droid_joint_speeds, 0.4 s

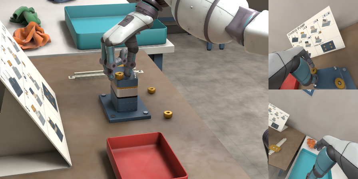R joints 29 106 -4 127 85 -58 42, 545 -430 444, 0 0 -100, 100 0 0, 119, tips 21 -14 152, 30 130 154, 6 130 155. L joints 64 42 -57 108 24 -93 76, 723 207 133, 0 1 -100, -89 -45 -1, 15, tips 21 -33 153, 23 -83 155, 9 -54 87. Torso joints 524. Camera 837 1342 585, -12 -91 -40, -99 13 1

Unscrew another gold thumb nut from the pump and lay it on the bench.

[0.00, 0.00, 0.00, -0.01, 0.00, 0.00, -0.01, 0.00, 0.000, 0.000, 0.000, 0.000, 0.000, 0.000, 0.000, 0.000, 0.000, 0.10, 0.32, -0.09, -0.11, 0.88, 1.16, -1.72, 0.87, 0.000, 0.000, 0.000, 0.000, 0.000, 0.000, 0.000, -0.004, 0.010, 0.000]
